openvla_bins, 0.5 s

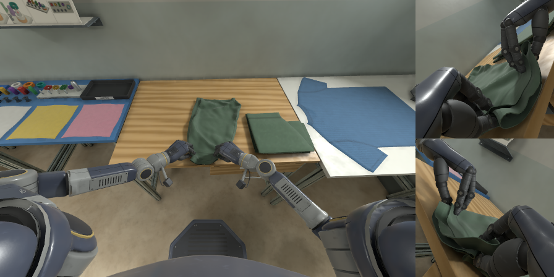R 43 78 702, -45 18 88, -63 -76 -17, 1, tips 14 36 125, 23 52 126, 1 52 127, -13 47 122, -27 49 109. L -75 70 709, 44 17 88, -61 78 15, 0, tips 15 -36 126, 22 -52 126, 1 -50 127, -13 -47 122, -28 -49 110. Base. Head 0 54. Camera 765, 0 -58 -81

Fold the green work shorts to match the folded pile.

128 129 130 128 128 128 0 128 128 128 128 128 128 128 128 128 128 128 128 128 128 128 129 128 129 128 128 128 0 128 128 128 128 128 128 128 128 128 128 128 128 128 128 128 128 128 128 128 128
